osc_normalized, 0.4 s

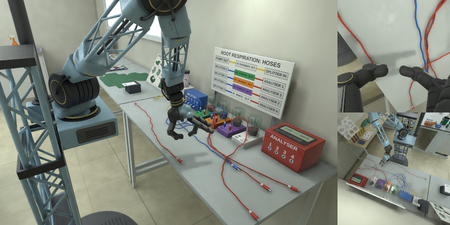R 500 -117 105, 22 -12 -97, 88 -39 25, 22, tips 0 -24 158, 30 125 157, 0 22 160, -30 121 160. Base. Camera -23 -839 659, 46 78 -43, 86 -51 0

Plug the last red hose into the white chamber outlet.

[-0.291, -0.109, -0.210, -0.039, 0.266, 0.673, 0.71, 0.000, 0.000, 0.000, 0.000, 0.000, 0.000, 0.000, 0.000, 0.000, 0.000, 0.006, -0.003, 0.000, 0.000, 0.000]
